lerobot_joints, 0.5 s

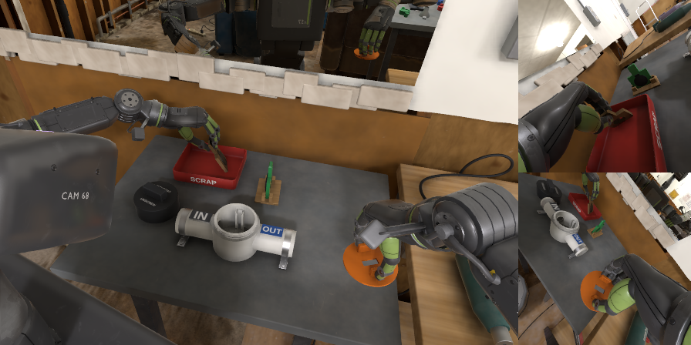R joints 120 75 -97 122 -77 68 -170, 400 -222 173, -1 -1 -100, 78 63 -1, 49, tips 15 14 125, 20 78 126, 4 78 125, -12 72 122, -28 74 109. L joints 83 54 -84 76 136 -38 -59, 623 231 83, 30 -40 -86, -51 70 -50, 3, tips 16 -36 124, 21 -55 125, 4 -54 126, -13 -48 122, -27 -50 109. Torso joints 302. Base. Camera 1 -198 636, 69 32 -65, 45 -89 5
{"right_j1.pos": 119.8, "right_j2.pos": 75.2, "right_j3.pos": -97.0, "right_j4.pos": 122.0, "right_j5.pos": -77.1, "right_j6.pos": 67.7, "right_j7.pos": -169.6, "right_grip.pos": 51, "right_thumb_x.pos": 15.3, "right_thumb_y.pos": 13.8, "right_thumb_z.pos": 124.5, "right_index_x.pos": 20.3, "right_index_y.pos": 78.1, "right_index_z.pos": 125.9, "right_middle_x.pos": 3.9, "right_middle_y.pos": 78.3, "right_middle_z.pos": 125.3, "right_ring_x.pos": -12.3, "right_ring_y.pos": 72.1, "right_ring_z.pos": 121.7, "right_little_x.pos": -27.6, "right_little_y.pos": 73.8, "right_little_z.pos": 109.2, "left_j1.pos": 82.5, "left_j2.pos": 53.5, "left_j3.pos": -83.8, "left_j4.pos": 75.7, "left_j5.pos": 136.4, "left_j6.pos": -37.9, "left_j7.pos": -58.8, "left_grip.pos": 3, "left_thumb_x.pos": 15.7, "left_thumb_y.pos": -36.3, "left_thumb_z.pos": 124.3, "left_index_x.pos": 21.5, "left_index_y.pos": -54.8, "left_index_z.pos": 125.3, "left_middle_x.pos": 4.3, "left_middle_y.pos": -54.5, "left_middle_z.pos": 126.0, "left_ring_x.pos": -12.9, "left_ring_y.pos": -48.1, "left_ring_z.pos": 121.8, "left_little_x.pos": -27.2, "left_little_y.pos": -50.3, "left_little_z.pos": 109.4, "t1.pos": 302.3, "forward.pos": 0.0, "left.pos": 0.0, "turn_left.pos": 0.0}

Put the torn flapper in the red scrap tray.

{"right_j1.pos": 119.9, "right_j2.pos": 75.2, "right_j3.pos": -97.0, "right_j4.pos": 122.0, "right_j5.pos": -77.1, "right_j6.pos": 67.7, "right_j7.pos": -169.7, "right_grip.pos": 36, "right_thumb_x.pos": 16.0, "right_thumb_y.pos": 26.9, "right_thumb_z.pos": 123.3, "right_index_x.pos": 20.1, "right_index_y.pos": 70.2, "right_index_z.pos": 125.1, "right_middle_x.pos": 4.1, "right_middle_y.pos": 72.8, "right_middle_z.pos": 124.2, "right_ring_x.pos": -12.3, "right_ring_y.pos": 72.8, "right_ring_z.pos": 121.7, "right_little_x.pos": -27.5, "right_little_y.pos": 73.7, "right_little_z.pos": 109.2, "left_j1.pos": 81.3, "left_j2.pos": 53.4, "left_j3.pos": -83.3, "left_j4.pos": 75.4, "left_j5.pos": 136.8, "left_j6.pos": -37.6, "left_j7.pos": -60.1, "left_grip.pos": 0, "left_thumb_x.pos": 16.4, "left_thumb_y.pos": -48.2, "left_thumb_z.pos": 120.5, "left_index_x.pos": 20.4, "left_index_y.pos": -48.5, "left_index_z.pos": 123.2, "left_middle_x.pos": 4.5, "left_middle_y.pos": -49.0, "left_middle_z.pos": 123.6, "left_ring_x.pos": -12.8, "left_ring_y.pos": -48.8, "left_ring_z.pos": 121.8, "left_little_x.pos": -28.0, "left_little_y.pos": -51.0, "left_little_z.pos": 109.4, "t1.pos": 302.3, "forward.pos": 0.0, "left.pos": -0.1, "turn_left.pos": 0.0}
